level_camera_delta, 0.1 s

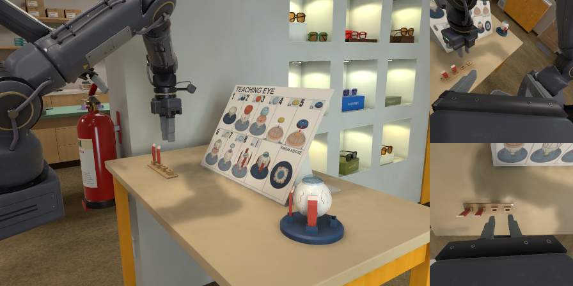R -151 203 1022, 0 100 -1, 57 -1 -82, 28. L -361 31 979, 64 57 -51, -41 -31 -86, 110. Base. Camera 1103, -1 22 98, 100 3 0

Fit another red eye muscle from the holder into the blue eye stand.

R468504532501506500500 L500500500500500500500 B500500500
